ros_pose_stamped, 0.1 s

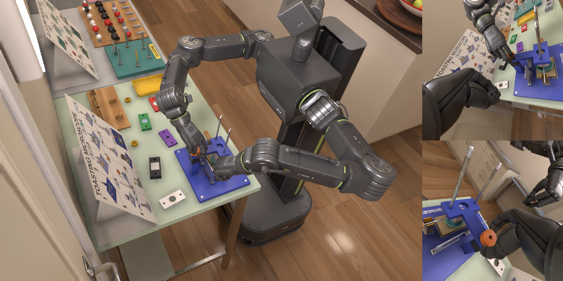R 493 111 145, 0 0 -100, -41 91 0, 41, tips 13 13 104, 20 66 105, 5 66 105, -8 33 56, -18 33 49. L 473 279 201, 0 0 -100, -67 74 0, 0, tips 12 -35 104, 20 -42 105, 5 -42 105, -8 -35 51, -18 -34 46. Base. Camera 803 759 1046, -32 -56 -76, -90 43 6
right_pose: {position: {x: 0.4931, y: 0.1110, z: 0.1450}, orientation: {x: -0.208, y: 0.978, z: 0.001, w: 0.001}}
right_gripper: {position: 0.0405}
right_thumb: {thumb_x: 0.0126, thumb_y: 0.0127, thumb_z: 0.1045}
right_index: {index_x: 0.0195, index_y: 0.0659, index_z: 0.1051}
right_middle: {middle_x: 0.0053, middle_y: 0.0658, middle_z: 0.1050}
right_ring: {ring_x: -0.0082, ring_y: 0.0333, ring_z: 0.0556}
right_little: {little_x: -0.0176, little_y: 0.0333, little_z: 0.0495}
left_pose: {position: {x: 0.4725, y: 0.2794, z: 0.2015}, orientation: {x: -0.357, y: 0.934, z: -0.002, w: 0.001}}
left_gripper: {position: 0.0000}
left_thumb: {thumb_x: 0.0124, thumb_y: -0.0353, thumb_z: 0.1040}
left_index: {index_x: 0.0197, index_y: -0.0418, index_z: 0.1052}
left_middle: {middle_x: 0.0049, middle_y: -0.0416, middle_z: 0.1047}
left_ring: {ring_x: -0.0084, ring_y: -0.0347, ring_z: 0.0509}
left_little: {little_x: -0.0178, little_y: -0.0339, little_z: 0.0461}
base: {forward: 0.0000, left: 0.0000, turn_left: 0.000}

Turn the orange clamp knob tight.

right_pose: {position: {x: 0.4936, y: 0.1113, z: 0.1452}, orientation: {x: -0.204, y: 0.979, z: 0.001, w: 0.000}}
right_gripper: {position: 0.0307}
right_thumb: {thumb_x: 0.0126, thumb_y: 0.0177, thumb_z: 0.1045}
right_index: {index_x: 0.0195, index_y: 0.0609, index_z: 0.1051}
right_middle: {middle_x: 0.0053, middle_y: 0.0608, middle_z: 0.1050}
right_ring: {ring_x: -0.0082, ring_y: 0.0333, ring_z: 0.0558}
right_little: {little_x: -0.0173, little_y: 0.0333, little_z: 0.0495}
left_pose: {position: {x: 0.4727, y: 0.2796, z: 0.2013}, orientation: {x: -0.357, y: 0.934, z: -0.002, w: 0.001}}
left_thumb: {thumb_x: 0.0127, thumb_y: -0.0389, thumb_z: 0.1028}
left_index: {index_x: 0.0189, index_y: -0.0391, index_z: 0.1041}
left_middle: {middle_x: 0.0045, middle_y: -0.0403, middle_z: 0.1039}
left_ring: {ring_x: -0.0085, ring_y: -0.0349, ring_z: 0.0509}
left_little: {little_x: -0.0174, little_y: -0.0340, little_z: 0.0461}
base: {forward: 0.0001, left: 0.0000, turn_left: 0.000}
